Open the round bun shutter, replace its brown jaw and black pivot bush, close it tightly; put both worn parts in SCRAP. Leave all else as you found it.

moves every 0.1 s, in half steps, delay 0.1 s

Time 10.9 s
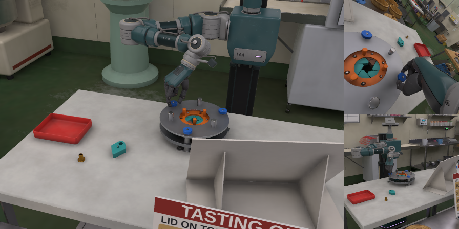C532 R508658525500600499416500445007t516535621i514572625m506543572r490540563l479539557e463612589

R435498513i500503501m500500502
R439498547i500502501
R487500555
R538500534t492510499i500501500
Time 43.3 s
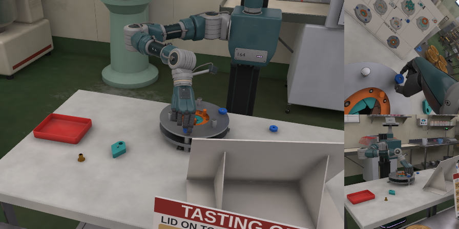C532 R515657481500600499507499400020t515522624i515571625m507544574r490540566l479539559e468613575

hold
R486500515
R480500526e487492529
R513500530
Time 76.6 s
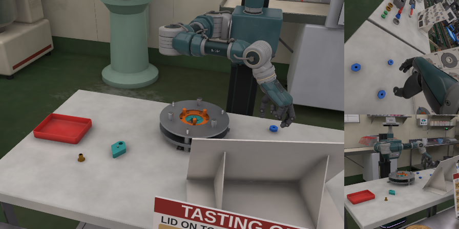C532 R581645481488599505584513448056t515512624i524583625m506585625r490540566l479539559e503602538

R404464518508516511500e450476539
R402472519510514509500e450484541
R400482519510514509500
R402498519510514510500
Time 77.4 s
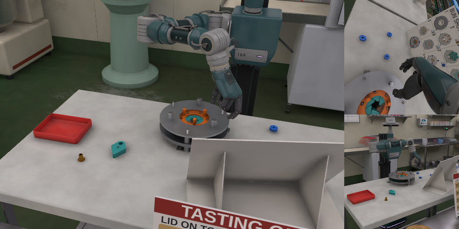C532 R542642488479596520569529434061t515509624i524584625m506585625r490540566l478539560e483598554

R494550503503504504500e494516503
R500538502e498512500
R502518502500502502500
R502504502
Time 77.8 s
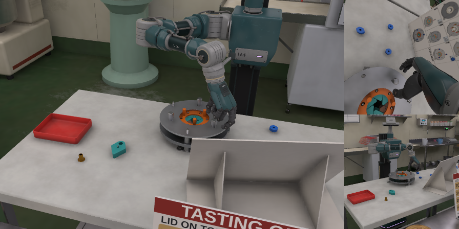C532 R540652489478595522566532432061t515509624i524584625m506585625r490540566l478539560e482601555

R502498502500500500500
hold
hold
R504512501
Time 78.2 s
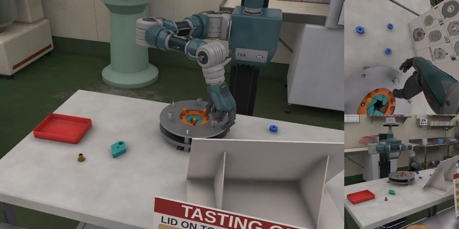C532 R540652489477595523566532432061t515509624i524584625m506585625r490540566l478539560e482602555

R506524501
R504530501
R502528502
R503522504500500498500
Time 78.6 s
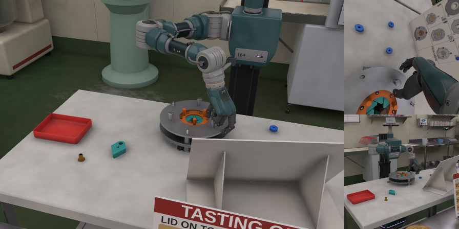C532 R540656489477595523566532432061t515509624i524584625m506585625r490540566l478539560e482604555

R503516504
R502508502500500500500
hold
hold
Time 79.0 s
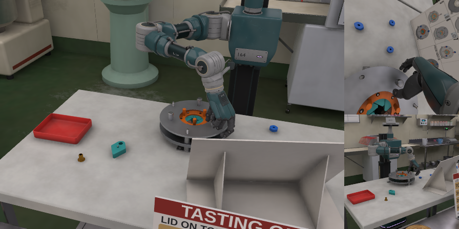C532 R540659489478595523566531432061t515509624i524584625m506585625r490540566l478539560e482606555

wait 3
Rt500505500i500495500m500495500
hold
Rt500505500i500495500m500495500
Rt500504500i500495500m500495500
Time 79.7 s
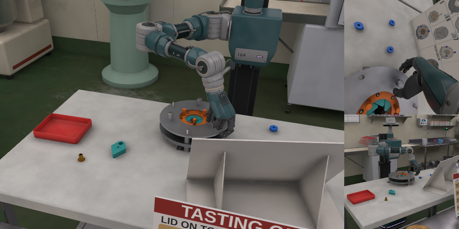C532 R541659489478595523566532432054t515512624i524581625m506581625r490540566l478539560e482606555

Rt500504500
Rt500504500i500501500m500501500
Rt500499500
Rt501511499i500494500m500494499r500500499l500500499
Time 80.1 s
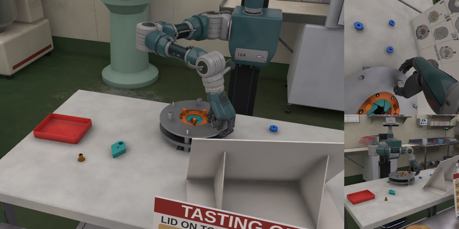C532 R541659489478595523566532432048t515516625i524579625m506579625r490540566l478539560e482606555

Rt502524495i499486498m499486497r500500497l501500497
Rt503533490i498481497m499482495
R502496502r500500497l501501497
R502490502t503533489i498481496m500482495r500500497l501501497
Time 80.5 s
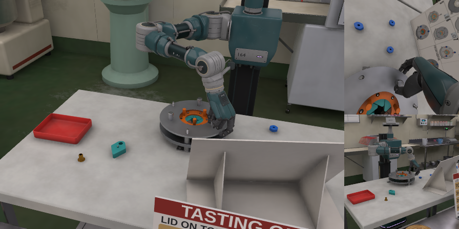C532 R541659489478595523566531432043t515519624i523577625m506577625r490540563l479539557e482606555

R502480502t503533490r500500497
R502472502r500500497l500500498
R504460501
R504448501r500501497l500500498
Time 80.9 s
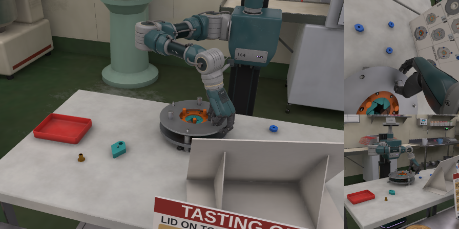C532 R540656489479595522567530432044t516519625i523578625m506577625r490540560l479540554e481605556

R504446501503500504500
R504468501505500505500
Rt502533489r499501498l500501499
hold
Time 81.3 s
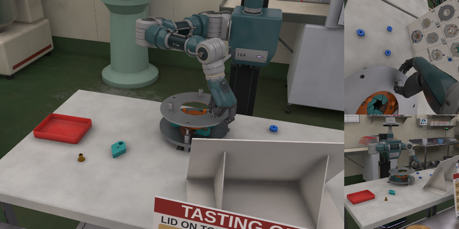C532 R541649489479595522567530432044t516519625i523578625m506577625r491541558l479540552e482602556

hold
R510474500r500502499l500501499e509480494
R522452498505500505500
R541444493
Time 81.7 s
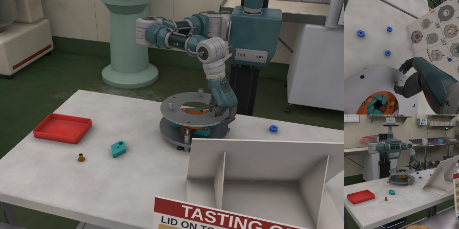C532 R541646489479595522567530432044t516519624i523578625m506577625r490543556l478541551e482601555

R561452488
R580462482
R596470480e567476450
R606482480e575482449
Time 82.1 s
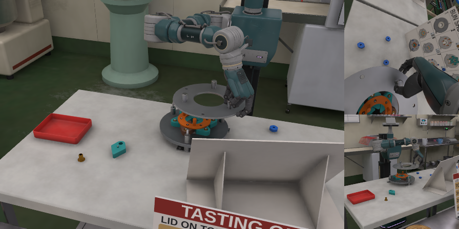C532 R552638486478595523566532432044t516519624i523578625m506577625r490543556l478542551e490595548

R610492479e581488450
R610504477505500505500e587494453
R608512478e590502456
R608522480t501533489i499481496e593508460
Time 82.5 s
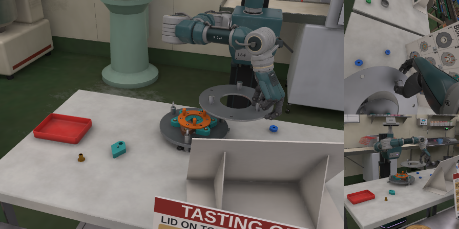C532 R576638480478594524566533433044t516519624i523578625m506577625r490543556l478542551e506592538

R604530480503498504500e592514466
R598542481e590520470
R592554482e587528475
R581570484e580538480
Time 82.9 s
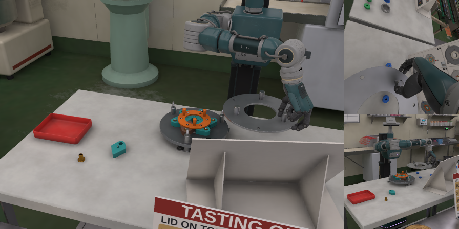C532 R597646476477594524567533433044t515519624i524577625m507577625r490543556l478542551e525595530

R565578489505500503500e569544486
R543578493e545552488
R526570498e528558495
R510558500e514552500
